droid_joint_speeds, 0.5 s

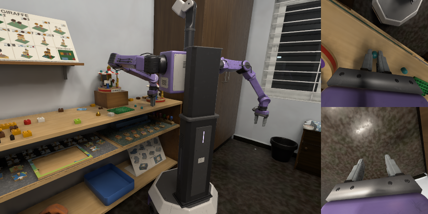R joints 143 84 -74 66 49 -41 -25, -15 -729 652, 0 0 -100, 100 7 0, 60. L joints 97 40 62 124 -76 -80 151, 368 111 798, 0 0 -100, -70 71 0, 17. Torso joints 707. Base. Camera -896 618 1120, 88 -40 -24, -41 -91 3

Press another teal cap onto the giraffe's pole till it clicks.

[0.00, 0.00, 0.00, 0.00, 0.00, 0.00, 0.00, 0.36, 0.30, -0.09, 0.19, -0.07, 0.54, -0.23, 0.02, 1.00, -0.001, 0.000, 0.000, 0.000]
